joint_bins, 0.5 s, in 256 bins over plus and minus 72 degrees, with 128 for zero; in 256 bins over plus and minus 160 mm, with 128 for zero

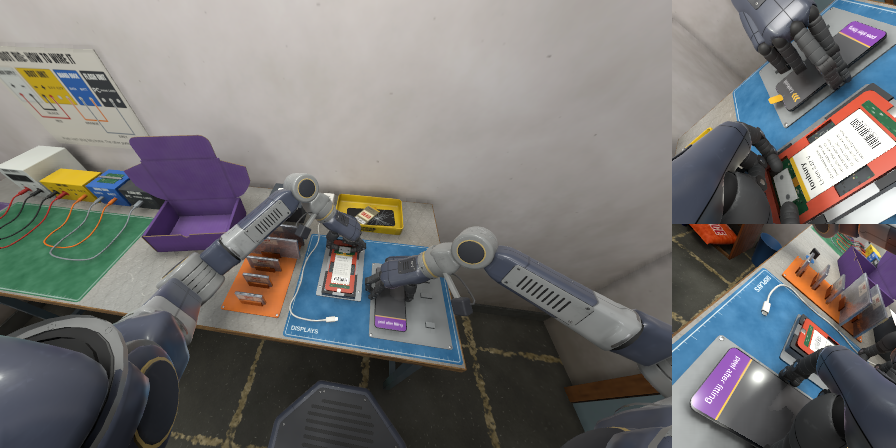R joints 55 70 -96 108 94 -61 -43, 375 -87 18, 0 1 -100, 0 100 1, 77, tips 15 2 126, 23 94 128, 7 94 125, -10 40 64, -21 39 58. L joints 27 55 -62 78 78 -83 -53, 494 42 17, 0 0 -100, 2 100 0, 20, tips 16 -22 107, 17 -70 109, 6 -45 63, -10 -43 56, -22 -42 51. Torso joints 515. Base. Camera 112 11 555, 66 10 -74, 15 -99 0

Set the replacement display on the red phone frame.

128 128 128 128 128 128 128 230 128 116 126 128 133 127 128 133 128 128 129 126 128 129 126 128 128 128 128 128 128 128 59 128 127 128 128 127 127 128 129 134 128 130 133 129 130 132 128 128 128 128
